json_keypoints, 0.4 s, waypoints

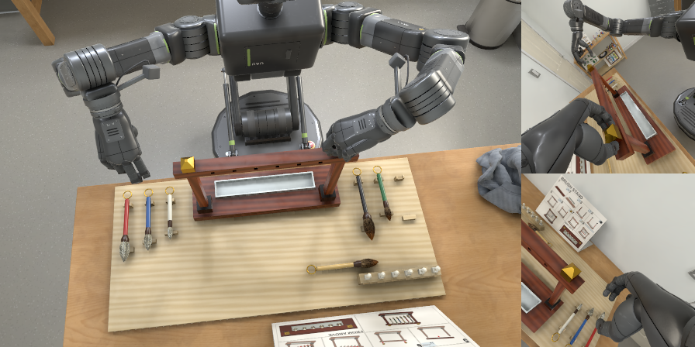R 521 -332 324, -1 0 -100, 99 17 -1, 40, tips 15 19 124, 24 75 125, 6 74 125, -10 40 66, -21 39 59. L 533 106 321, -2 0 -100, 0 100 0, 23, tips 15 -26 124, 24 -64 126, 6 -64 125, -10 -43 56, -22 -42 51. Base. Camera 919 -103 1090, -41 3 -91, 11 99 -2
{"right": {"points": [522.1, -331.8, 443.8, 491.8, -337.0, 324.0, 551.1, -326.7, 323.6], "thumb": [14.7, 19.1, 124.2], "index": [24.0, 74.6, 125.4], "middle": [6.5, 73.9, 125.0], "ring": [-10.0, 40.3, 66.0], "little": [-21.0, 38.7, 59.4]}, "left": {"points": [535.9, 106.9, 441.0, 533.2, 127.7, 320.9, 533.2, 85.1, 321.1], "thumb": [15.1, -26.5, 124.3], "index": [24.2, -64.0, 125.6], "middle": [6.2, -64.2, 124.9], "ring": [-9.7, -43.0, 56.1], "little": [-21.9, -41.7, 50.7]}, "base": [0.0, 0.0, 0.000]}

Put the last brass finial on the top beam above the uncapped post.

{"right": {"points": [522.0, -331.9, 443.8, 491.7, -337.2, 324.0, 551.0, -326.8, 323.6], "thumb": [14.8, 19.0, 124.2], "index": [23.9, 73.9, 125.3], "ring": [-10.0, 40.3, 65.7], "little": [-21.5, 39.3, 59.0]}, "left": {"points": [535.7, 106.4, 432.4, 533.1, 120.0, 312.4, 533.1, 91.9, 312.5], "thumb": [17.1, -47.6, 118.1], "index": [22.5, -52.7, 122.3], "middle": [5.7, -55.1, 120.9], "ring": [-9.9, -42.4, 55.9], "little": [-21.2, -40.8, 51.4]}}
